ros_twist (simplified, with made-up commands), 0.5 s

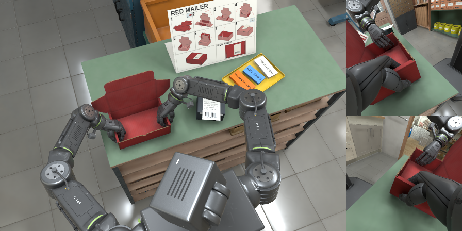R 493 -109 36, -35 0 -94, 7 100 -2, 4, tips 13 35 103, 17 51 104, 4 52 104, -10 52 102, -22 53 91. L 511 112 34, -34 5 -94, 7 100 3, 4, tips 13 -30 104, 17 -46 104, 3 -47 104, -11 -47 102, -23 -46 92. Base. Camera -11 125 1246, 39 -20 -90, -41 -91 2

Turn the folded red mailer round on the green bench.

right_twist: {linear: {x: 0.000, y: -0.002, z: 0.000}, angular: {x: 0.00, y: 0.00, z: 0.00}}
right_gripper: {position: 0.001}
right_thumb: {thumb_x: 0.000, thumb_y: 0.000, thumb_z: 0.000}
right_index: {index_x: 0.000, index_y: 0.000, index_z: 0.000}
right_middle: {middle_x: 0.000, middle_y: 0.000, middle_z: 0.000}
right_ring: {ring_x: 0.000, ring_y: 0.000, ring_z: 0.000}
right_little: {little_x: 0.000, little_y: 0.000, little_z: 0.000}
left_twist: {linear: {x: 0.000, y: -0.002, z: 0.000}, angular: {x: 0.00, y: 0.00, z: 0.00}}
left_gripper: {position: 0.000}
left_thumb: {thumb_x: -0.002, thumb_y: 0.006, thumb_z: 0.004}
left_index: {index_x: 0.001, index_y: -0.006, index_z: 0.002}
left_middle: {middle_x: 0.001, middle_y: -0.002, middle_z: 0.000}
left_ring: {ring_x: 0.000, ring_y: 0.000, ring_z: 0.000}
left_little: {little_x: 0.000, little_y: 0.000, little_z: 0.000}
cmd_vel: {linear: {x: 0.009, y: -0.297}, angular: {z: 0.467}}
